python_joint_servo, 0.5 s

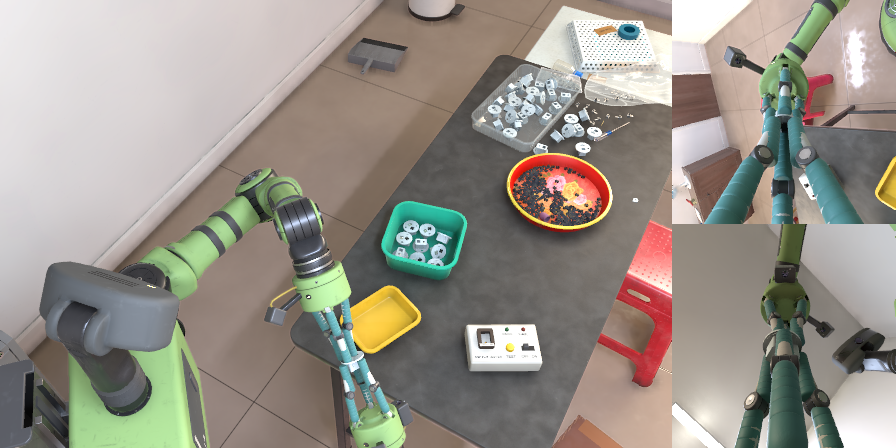R joints 10 -9 -5 101 -51 79 -119, 386 6 330, -14 65 75, -75 43 -51, 22. L joints 83 41 -46 125 -77 83 -40, 378 23 352, 14 -65 -75, -76 41 -50, 9. Torso joints 649. Camera 267 -492 1323, 13 62 -77, 97 -25 -4
right.servo_j([0.181, -0.160, -0.090, 1.770, -0.884, 1.380, -2.076])
right.gripper.move(0.022)
left.servo_j([1.444, 0.712, -0.806, 2.178, -1.339, 1.455, -0.700])
left.gripper.move(0.009)
torso.move(0.649)

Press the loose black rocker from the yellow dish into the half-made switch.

right.servo_j([0.181, -0.161, -0.092, 1.773, -0.884, 1.378, -2.075])
right.gripper.move(0.000)
left.servo_j([1.442, 0.713, -0.807, 2.170, -1.343, 1.456, -0.703])
left.gripper.move(0.000)
